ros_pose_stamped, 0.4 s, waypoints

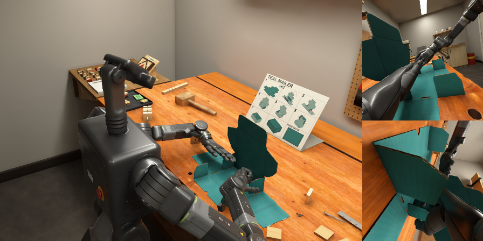R 524 -83 48, 85 -18 -50, 21 98 1, 21, tips 15 22 124, 16 73 125, 6 43 74, -10 40 64, -21 39 59. L 480 127 31, -34 -56 -76, -22 83 -51, 30, tips 56 -104 74, 27 -144 97, 4 -154 102, -18 -145 97, -40 -123 85. Base. Camera -318 -867 934, 47 75 -46, 85 -53 0
right_pose: {position: {x: 0.5239, y: -0.0827, z: 0.0481}, orientation: {x: 0.093, y: 0.862, z: -0.050, w: 0.496}}
right_gripper: {position: 0.0215}
right_thumb: {thumb_x: 0.0149, thumb_y: 0.0215, thumb_z: 0.1239}
right_index: {index_x: 0.0156, index_y: 0.0726, index_z: 0.1254}
right_middle: {middle_x: 0.0065, middle_y: 0.0434, middle_z: 0.0736}
right_ring: {ring_x: -0.0100, ring_y: 0.0400, ring_z: 0.0638}
right_little: {little_x: -0.0213, little_y: 0.0391, little_z: 0.0588}
left_pose: {position: {x: 0.4797, y: 0.1272, z: 0.0307}, orientation: {x: 0.057, y: -0.936, z: 0.286, w: 0.198}}
left_gripper: {position: 0.0296}
left_thumb: {thumb_x: 0.0560, thumb_y: -0.1040, thumb_z: 0.0740}
left_index: {index_x: 0.0267, index_y: -0.1436, index_z: 0.0969}
left_middle: {middle_x: 0.0045, middle_y: -0.1535, middle_z: 0.1018}
left_ring: {ring_x: -0.0177, ring_y: -0.1448, ring_z: 0.0973}
left_little: {little_x: -0.0397, little_y: -0.1231, little_z: 0.0850}
base: {forward: 0.0000, left: 0.0000, turn_left: 0.000}

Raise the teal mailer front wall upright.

right_pose: {position: {x: 0.5110, y: -0.0827, z: 0.0871}, orientation: {x: 0.089, y: 0.867, z: -0.048, w: 0.487}}
right_gripper: {position: 0.0218}
right_thumb: {thumb_x: 0.0150, thumb_y: 0.0211, thumb_z: 0.1248}
right_index: {index_x: 0.0153, index_y: 0.0732, index_z: 0.1250}
right_middle: {middle_x: 0.0065, middle_y: 0.0435, middle_z: 0.0737}
right_ring: {ring_x: -0.0100, ring_y: 0.0400, ring_z: 0.0652}
right_little: {little_x: -0.0210, little_y: 0.0392, little_z: 0.0590}
left_pose: {position: {x: 0.4757, y: 0.1271, z: 0.0232}, orientation: {x: 0.062, y: -0.934, z: 0.278, w: 0.217}}
left_thumb: {thumb_x: 0.0560, thumb_y: -0.1044, thumb_z: 0.0742}
left_index: {index_x: 0.0269, index_y: -0.1430, index_z: 0.0966}
left_middle: {middle_x: 0.0045, middle_y: -0.1528, middle_z: 0.1023}
left_ring: {ring_x: -0.0176, ring_y: -0.1446, ring_z: 0.0974}
left_little: {little_x: -0.0410, little_y: -0.1184, little_z: 0.0901}
base: {forward: 0.0000, left: 0.0002, turn_left: 0.000}
